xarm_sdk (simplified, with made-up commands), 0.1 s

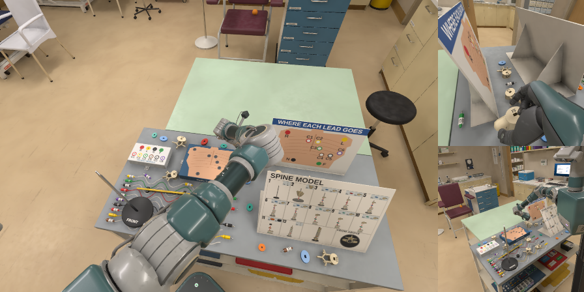R 195 -705 116, -5 -50 -87, -99 11 -1, 32, tips 15 14 124, 15 80 125, 6 43 75, -10 40 66, -21 39 60. Base. Camera -78 -188 969, 41 -41 -82, -74 -67 -5
arm.set_servo_cartesian([194.8, -704.7, 116.2, -179.6, -29.9, -96.7])
arm.set_gripper_position(286)
arm.move_thumb(14.9, 14.1, 124.4)
arm.move_index(15.0, 79.5, 125.4)
arm.move_middle(6.0, 43.4, 74.7)
arm.move_ring(-9.7, 40.2, 66.3)
arm.move_little(-20.9, 39.3, 59.7)
base.move(0.0, 0.0, 0.0)

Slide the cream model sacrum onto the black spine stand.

arm.set_servo_cartesian([180.0, -684.9, 117.3, -179.5, -29.4, -98.3])
arm.set_gripper_position(285)
arm.move_thumb(15.0, 14.3, 124.4)
arm.move_index(15.2, 79.6, 125.8)
arm.move_middle(6.0, 43.4, 75.0)
arm.move_ring(-9.7, 39.8, 65.6)
arm.move_little(-20.6, 39.3, 59.7)
base.move(-0.2, -0.1, 0.0)
